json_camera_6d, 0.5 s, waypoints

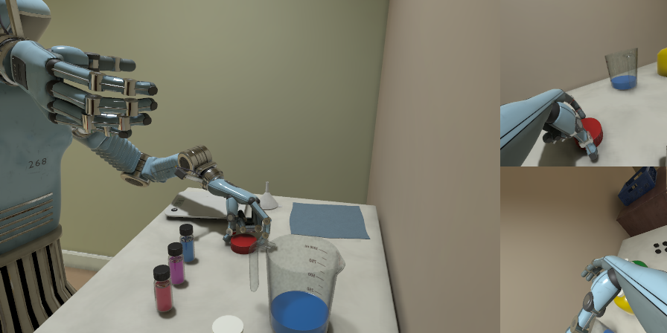R -148 -111 474, 89 -4 45, 41 47 -78, 108, tips 16 23 126, 25 155 127, 7 155 127, -11 156 122, -28 156 103. L -13 170 894, -8 99 -10, -94 -4 33, 38, tips 17 -45 128, 16 -130 127, 7 -69 82, -9 -63 71, -20 -61 62. Camera 1224, 0 -95 -32
{"right": {"position": [-0.148, -0.111, 0.474], "rotation": [0.179, -0.879, -0.442, 0.414, 0.475, -0.777], "gripper": 0.108, "thumb": [0.016, 0.023, 0.126], "index": [0.025, 0.155, 0.127], "middle": [0.007, 0.155, 0.127], "ring": [-0.011, 0.156, 0.122], "little": [-0.028, 0.156, 0.103]}, "left": {"position": [-0.013, 0.170, 0.894], "rotation": [-0.321, -0.121, -0.939, -0.944, -0.044, 0.328], "gripper": 0.038, "thumb": [0.017, -0.045, 0.128], "index": [0.016, -0.130, 0.127], "middle": [0.007, -0.069, 0.082], "ring": [-0.009, -0.063, 0.071], "little": [-0.020, -0.061, 0.062]}}

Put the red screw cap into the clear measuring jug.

{"right": {"position": [-0.148, -0.111, 0.474], "rotation": [0.179, -0.879, -0.442, 0.414, 0.475, -0.777], "gripper": 0.108, "thumb": [0.016, 0.023, 0.126], "index": [0.025, 0.155, 0.127], "middle": [0.007, 0.155, 0.127], "ring": [-0.011, 0.156, 0.122], "little": [-0.028, 0.156, 0.103]}, "left": {"position": [-0.013, 0.173, 0.894], "rotation": [-0.321, -0.122, -0.939, -0.944, -0.043, 0.328], "gripper": 0.033, "thumb": [0.016, -0.051, 0.128], "index": [0.016, -0.127, 0.127], "middle": [0.007, -0.069, 0.081], "ring": [-0.009, -0.063, 0.072], "little": [-0.020, -0.061, 0.063]}}
